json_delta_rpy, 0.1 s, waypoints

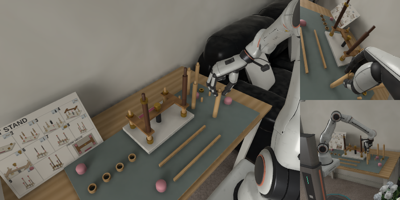R 442 -341 187, 4 0 -100, 76 64 3, 17, tips 22 46 177, 34 83 178, 9 85 178, -14 61 79, -31 60 72. Base. Camera 84 351 781, 62 -45 -65, -65 -76 -9

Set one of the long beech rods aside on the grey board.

{"arm": {"position": {"x": 0.1, "y": 0.1, "z": -0.6}, "rotation": {"roll": 0.0, "pitch": 0.0, "yaw": 1.0}, "grip": 0.14, "thumb": {"thumb_x": 0.0, "thumb_y": -1.0, "thumb_z": 0.0}, "index": {"index_x": 0.0, "index_y": 3.0, "index_z": 0.0}, "middle": {"middle_x": 0.0, "middle_y": 3.0, "middle_z": 0.0}, "ring": {"ring_x": -0.7, "ring_y": -0.2, "ring_z": 0.2}, "little": {"little_x": 0.9, "little_y": -0.8, "little_z": 0.9}}, "base": {"forward": 0.8, "left": -0.3, "turn_left": 0.0}}
